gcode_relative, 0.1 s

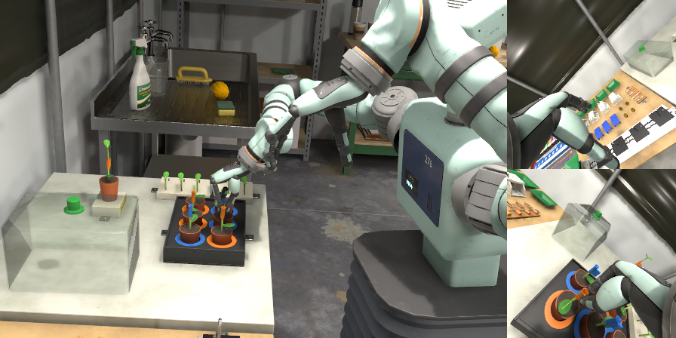R 468 -177 112, 4 7 -100, 98 -18 2, 0, tips 13 31 104, 14 43 105, 6 37 57. L 409 304 433, 0 0 -100, -100 0 0, 81, tips 13 10 103, 18 -89 104, 3 -90 105. Base. Camera 584 955 704, -14 -91 -40, -99 13 7

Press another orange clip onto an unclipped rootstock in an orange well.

T1 G91 G1 X0.0 Y-0.3 Z-1.2 A0.0 B0.0 C0.0 S0.6
